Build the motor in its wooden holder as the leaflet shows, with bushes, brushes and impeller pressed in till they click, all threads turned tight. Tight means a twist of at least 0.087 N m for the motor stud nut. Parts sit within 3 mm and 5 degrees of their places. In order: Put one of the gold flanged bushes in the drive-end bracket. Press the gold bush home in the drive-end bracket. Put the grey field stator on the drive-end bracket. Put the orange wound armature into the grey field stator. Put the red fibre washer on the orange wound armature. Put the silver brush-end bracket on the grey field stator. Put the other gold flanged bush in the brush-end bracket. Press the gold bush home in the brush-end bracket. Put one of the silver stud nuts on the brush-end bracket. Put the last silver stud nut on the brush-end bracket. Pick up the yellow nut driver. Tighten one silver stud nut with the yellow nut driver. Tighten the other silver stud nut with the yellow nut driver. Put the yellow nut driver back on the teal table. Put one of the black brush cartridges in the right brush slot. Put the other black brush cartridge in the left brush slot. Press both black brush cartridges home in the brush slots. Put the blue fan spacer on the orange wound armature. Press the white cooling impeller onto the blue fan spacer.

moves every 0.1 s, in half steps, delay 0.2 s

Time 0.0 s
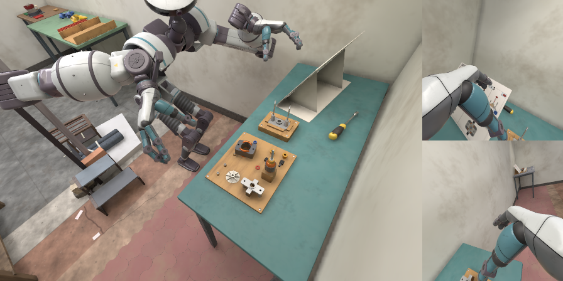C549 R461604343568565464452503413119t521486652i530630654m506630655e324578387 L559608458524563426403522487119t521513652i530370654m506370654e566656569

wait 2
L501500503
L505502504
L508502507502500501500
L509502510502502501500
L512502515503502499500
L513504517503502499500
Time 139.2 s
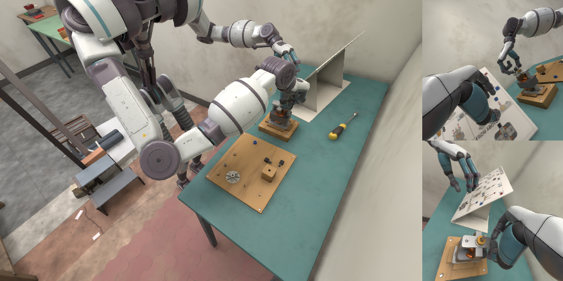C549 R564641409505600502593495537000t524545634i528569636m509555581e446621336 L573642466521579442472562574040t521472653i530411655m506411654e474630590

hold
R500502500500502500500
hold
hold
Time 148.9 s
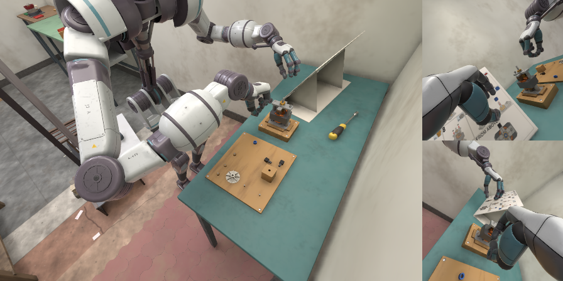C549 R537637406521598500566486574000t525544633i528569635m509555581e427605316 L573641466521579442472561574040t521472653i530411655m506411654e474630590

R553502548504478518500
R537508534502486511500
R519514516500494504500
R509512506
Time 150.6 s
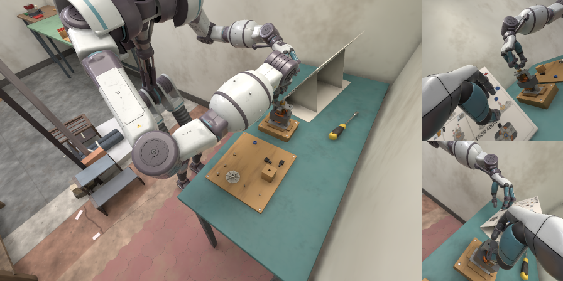C549 R552638419503600504550495586000t525544633i528569635m509555581e450603326 L573642466521579442472562574040t521472653i530411655m506411654e474630590

R500510500
R500512500
R500512500
R500508500
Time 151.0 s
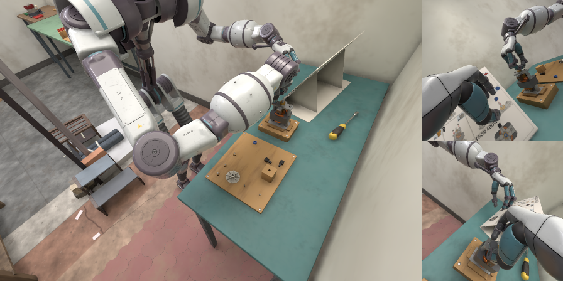C549 R552640420503600504550495586000t525544633i528569635m509555581e450604327 L573642466521579442472562574040t521472653i530411655m506411654e474630590

hold
hold
R500502500500510500500
R499502498500522500500
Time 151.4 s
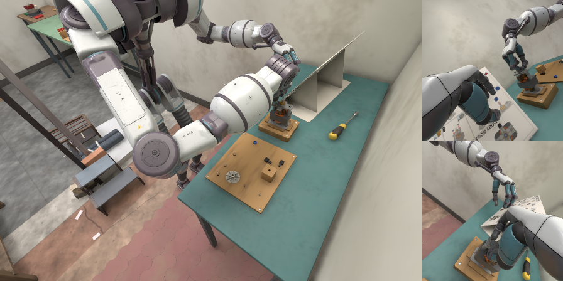C549 R552641420503600504550495586000t524544633i528569635m509555581e449604327 L573642466521579442472562574040t521472653i530411655m506411654e474630590

R499502498500540500500
R499502498500550500500
R497500499500546500500e482510494
R497500499500534500500
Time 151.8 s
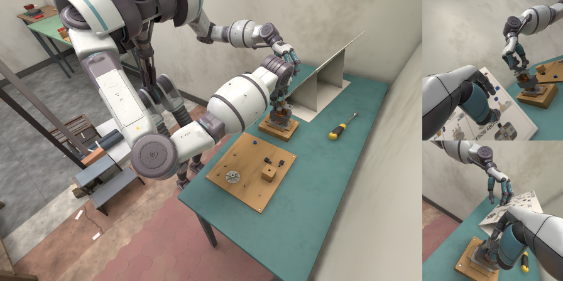C549 R552641419503600504566495575000t524544633i528568635m509555581e446606326 L573642466521579442472562574040t521472653i530411655m506411654e474630590

R500500500499518498500
R500500500499508498500
hold
hold
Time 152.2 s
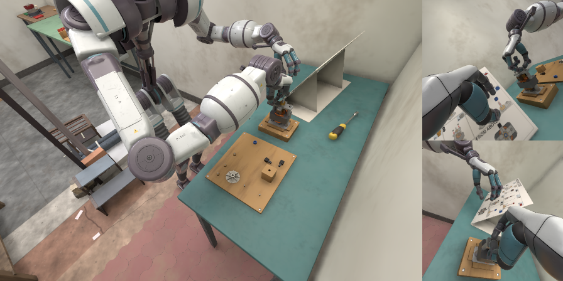C549 R552641419504600503580495560000t524544633i528568635m509555581e445607326 L573642466521579442472562574040t521472653i530411655m506411654e474630590

Rt500503499i500497498
Rt500501500i500499500
Rt500499500i500501500
hold
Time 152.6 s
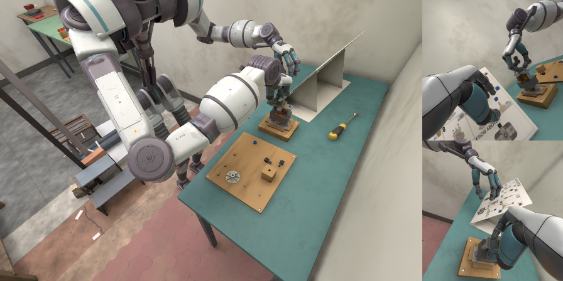C549 R552641419505600503580495560000t524544633i527569635m509555581e445607326 L573642466521579442472562574040t521472653i530411655m506411654e474630590

Rt500498500i500502500
Rt500496500i499505500m500499504
Rt500493500i499508500m500500507
Ri499508500m500500508
Rt500497500m500500507
hold
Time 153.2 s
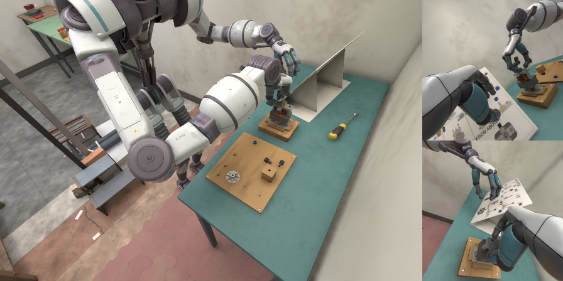C549 R552641419505600503580495560007t524538633i526577635m509555588e445607326 L573642466521579442472562574040t521472653i530411655m506411654e474630590

Rm500500503
R500492500
R500480500m499500502
R500464500
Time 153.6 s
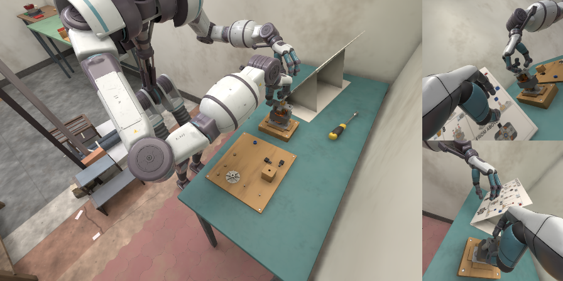C549 R552641419505600503580495560009t524537633i526579636m509555592e445607326 L573642466521579442472561574040t521472653i530411655m506411654e474630590

R500454500
R500458500
R500470500m500500499
R500486500
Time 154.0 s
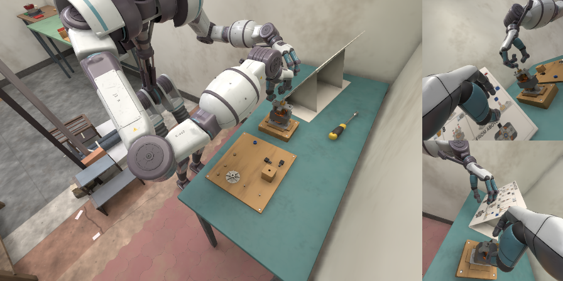C549 R552633419505600503580494560009t524537633i526579636m508554594e447604325 L573641466521579442472562574040t521472653i530411655m506411654e474630590

R500494500
hold
hold
Rt500500501i500502502m500500501
Rt500492509i499512512m500501511
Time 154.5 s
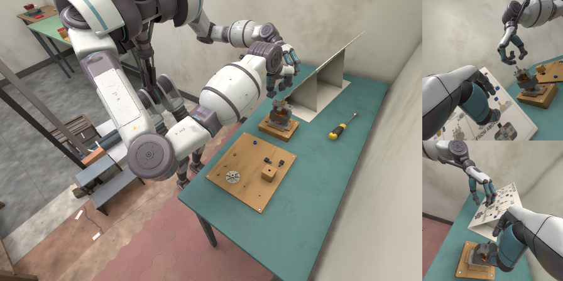C549 R552631419505600503580495560009t524537633i526579636m508554593e447603325 L573642466521579442472562574040t521472653i530411655m506411654e474630590

Rt500475519i500529519m499518542
Rt498458518i502539516m499545557
Rt499462510i506536505m501571546
Rt498475500i507520498m502552520
Rt499488498i506508498m502534503
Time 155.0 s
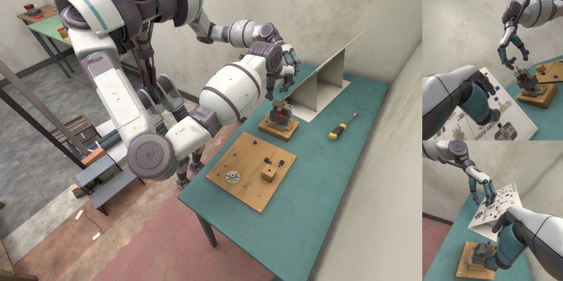C549 R552631419505600503580495560074t523505654i527616656m507582645e447603325 L573642466521579442472562574040t521472653i530411655m506411654e474630590

hold
hold
hold
hold
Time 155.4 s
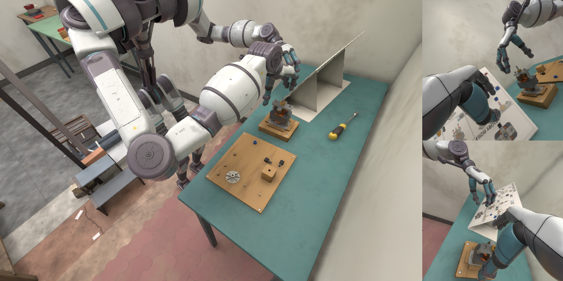C549 R552631419505600503580495560119t522487652i534629654m509629655e447603325 L573642466521579442472562574040t521472653i530411655m506411654e474630590

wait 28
R506500494503502501500t499505501i500499500
R511498487503504501500t499509502i500496501m500496500
R524498474506508499500t499512501i500493501m500493500
R535498462511514498500t500512501i500491501m500490500
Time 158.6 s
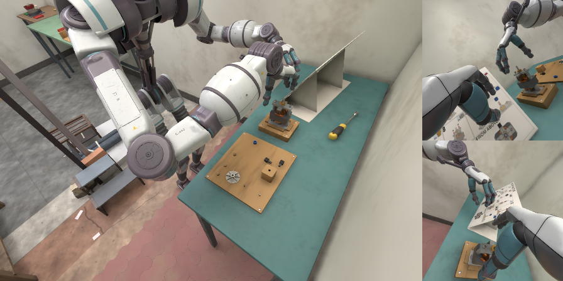C549 R553631418504600504581494559117t521491653i534628654m509629655e447603325 L573642466521579442472562574040t521472653i530411655m506411654e474630590

R549500449515520498500t500511500i500490500m500489500
R560500445518526496500t500510500i500490500m500489500e483514499
R568504442525534494500t500510500i500491500m500489500e484522505
R572510444526538493500t500511500i500490500m500489500
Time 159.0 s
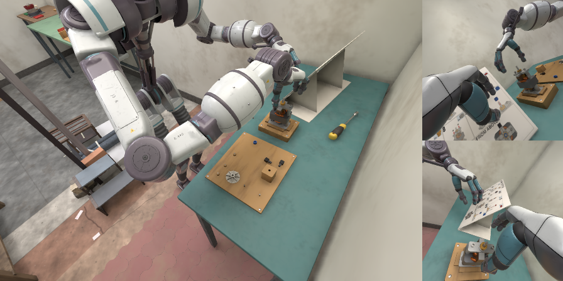C549 R562630409507599513588488547090t521505654i534615655m509616655e444605324 L573641466521579442472562574040t521472653i530411655m506411654e474630590

R575518450529540494500t500510500i500490500m500489500
R577520457531542493500t500509500i500491500m500489500
R577526465530544491500t500508500i500491500m500489500
R576534470530546491500t500501500i500490500m500495500
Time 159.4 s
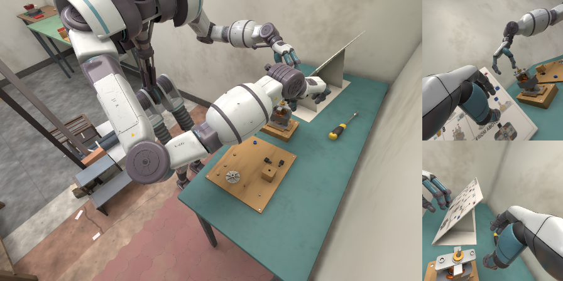C549 R577633400516594530596478518065t521517654i534603655m509602655e443613328 L573642466521579442472561574040t521472653i530411655m506411654e474630590

R574542478530546491500t500501500i500495500m500495500
R575546485530546491500t500498500i500499500m500499500
R574552494530544491500t500506499i500497499m500496499
R571560501528542492500t500500499i500498500m500498500
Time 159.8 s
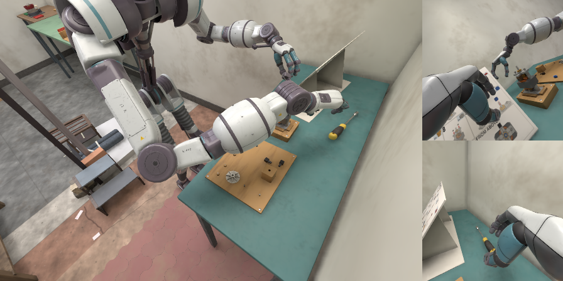C549 R593640395531585543595474483054t521520654i534595655m509595655e444626340 L573642466521579442472561574040t521472653i530411655m506411654e474630590

R564566508526540493500t500501500i500498500m500499500e514572599
R557570512522536494500t500500501
R546570514517530494500t500501500
R538568516513524494500t500501500
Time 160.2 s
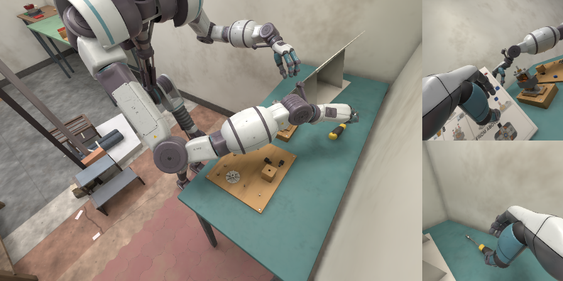C549 R607652395546575548586477454051t521522653i534593655m509593654e447639358 L573642466521579442472561574040t521472653i530411655m506411654e474630590

R528558516510518496500
R518548515505512497500
R511532510
R507520507
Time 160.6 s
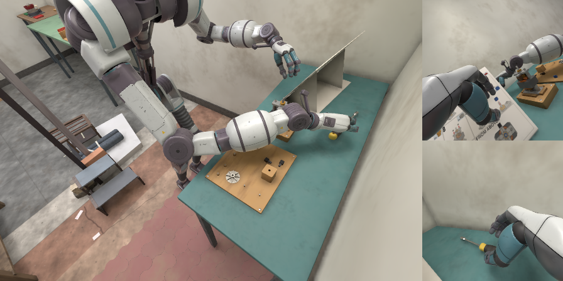C549 R614663398553570548579480442050t521523653i534593655m509593655e449647372 L573642466521579442472561574040t521472653i530411655m506411654e474630590

hold
R500502500
hold
hold
